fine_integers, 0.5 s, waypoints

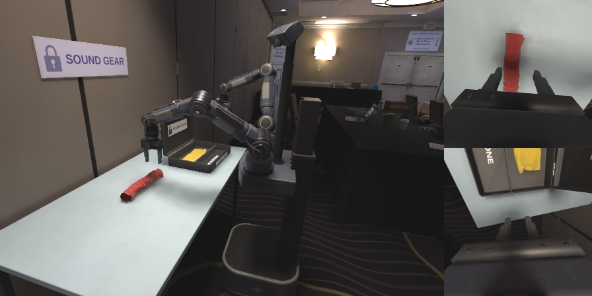R 420 -360 251, 17 -2 -98, 98 -9 17, 29. L 610 260 126, 0 -1 -100, -100 4 0, 66. Base. Camera -23 1272 615, 23 -91 -33, -97 -26 4
42010,-36007,25119,22217,20264,1776,2926,60986,26005,12620,21715,-22658,67,6638,0,0,0

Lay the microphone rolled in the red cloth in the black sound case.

42012,-36005,25168,22264,20262,1770,2925,63101,33315,4019,21553,-22790,18,8538,5,8,-1
